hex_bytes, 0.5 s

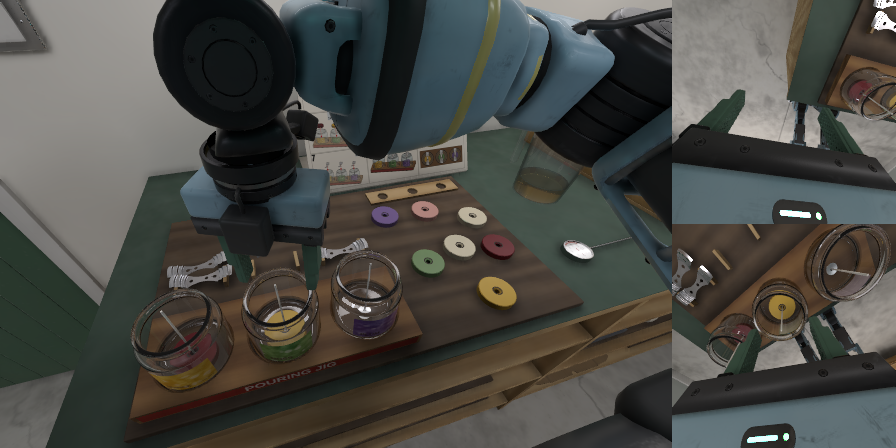R -63 247 191, 0 100 -1, 99 0 -13, 65. L -366 213 96, -1 100 0, 96 1 27, 98. Base. Head -16 42. Camera 405, 0 68 74, 100 0 0

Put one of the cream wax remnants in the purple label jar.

B37C196E38088032D960E8008008008008008001B1800800800800800
